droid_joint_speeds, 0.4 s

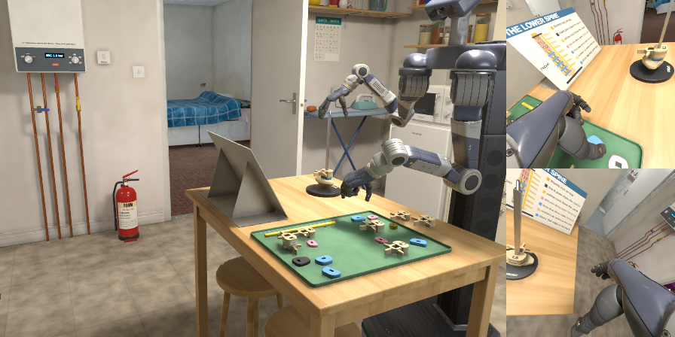R joints 101 60 -56 117 73 -94 0, 351 -422 1038, 0 0 -100, 100 0 0, 96, tips 15 -12 123, 21 106 124, 4 106 125, -13 107 122, -28 104 102. L joints 65 -6 -51 111 32 -85 -26, 394 126 825, -12 -35 -93, -93 36 -2, 44, tips 15 -6 125, 15 -87 126, 6 -44 74, -10 -40 66, -22 -39 59. Torso joints 582. Base. Camera 822 1497 1275, -5 -97 -25, -100 5 1

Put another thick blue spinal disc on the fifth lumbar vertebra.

[0.00, 0.00, 0.00, 0.00, 0.00, 0.00, 0.00, 0.00, 0.000, 0.000, 0.000, 0.000, 0.000, 0.000, 0.000, 0.000, 0.000, 0.000, 0.000, 0.000, 0.000, 0.000, 0.000, 0.06, -0.19, 0.23, -0.04, -0.04, 0.03, -0.29, 0.54, 0.000, 0.000, 0.000, 0.000, 0.000, 0.000, 0.000, 0.000, 0.000, 0.000, 0.000, 0.000, 0.000, 0.000, 0.000, 0.000, 0.000, 0.000, 0.000]
